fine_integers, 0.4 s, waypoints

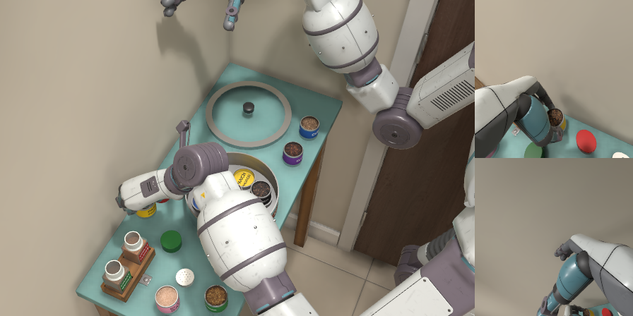R 655 -45 469, 18 98 -9, 98 -19 -11, 119, tips 21 -14 152, 30 130 154, 6 130 155. L 713 185 91, 21 -23 -95, -73 -68 0, 25, tips 21 -26 153, 22 -90 154, 9 -53 85. Camera 261 769 1248, 21 -54 -81, -93 -36 0
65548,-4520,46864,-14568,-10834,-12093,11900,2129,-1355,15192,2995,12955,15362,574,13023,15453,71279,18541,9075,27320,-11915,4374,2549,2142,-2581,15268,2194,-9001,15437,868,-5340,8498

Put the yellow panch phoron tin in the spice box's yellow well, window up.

65503,-4552,46769,-14576,-10821,-12082,11900,2125,-1353,15192,2996,12954,15362,572,13023,15453,65225,12018,12129,25709,-14526,4057,1049,2318,-4201,14971,2395,-7449,15137,868,-5345,8034
